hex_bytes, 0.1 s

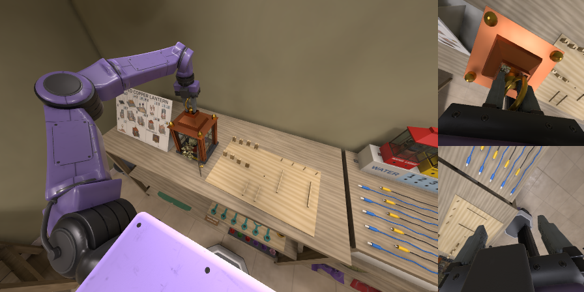R 612 292 82, 0 100 0, 32 0 -95, 94. L -129 402 564, 1 100 0, 99 -1 -16, 25. Base. Head 26 50. Camera 692, 0 77 64, 100 0 0

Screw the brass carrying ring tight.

8008008008008008000007FD7FC8018007FCA9EFFF800800800800800
